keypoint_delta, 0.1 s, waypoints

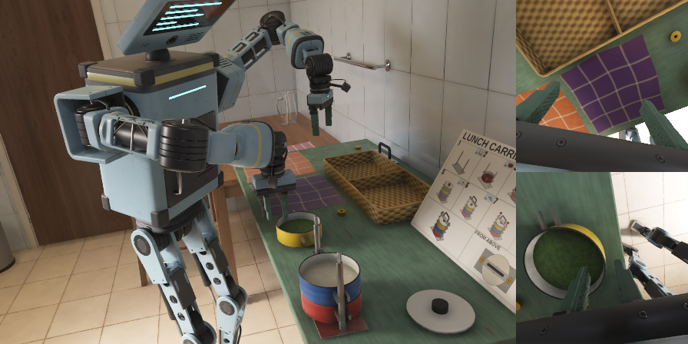R -5 535 1047, -1 100 -1, -98 -1 -19, 34. L 179 391 1378, 0 100 0, -49 0 -87, 110. Base. Camera 1482, -4 36 93, 99 11 0

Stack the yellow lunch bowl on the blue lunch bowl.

R499508501 L498499501503500498503501498 B500500500
